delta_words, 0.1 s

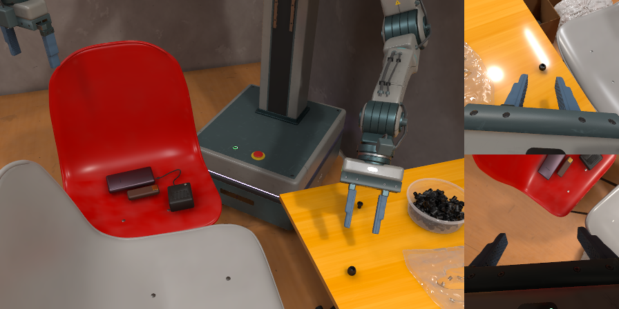R -423 420 873, 0 100 0, 87 0 -49, 110. L 249 636 585, -20 72 -66, -96 0 29, 42. Camera 716, 0 62 78, 100 0 0

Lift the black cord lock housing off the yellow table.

R right 0 tipaway 0 L left 3 down 8 near 7 tipaway 0
